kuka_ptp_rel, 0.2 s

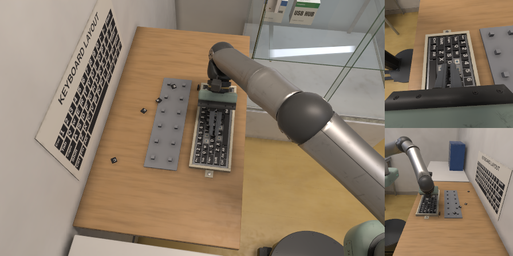R joints 30 68 -33 60 56 105 24, 510 -321 885, 0 74 -67, 100 0 0, 6. Torso joints 520. Base. Camera 514 108 1652, 7 -49 -87, -99 -13 -1

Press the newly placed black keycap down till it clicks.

PTP_REL {A1 0.01, A2 -0.08, A3 0.00, A4 -0.03, A5 -0.03, A6 0.08, A7 0.07}
GRIP(0.0)
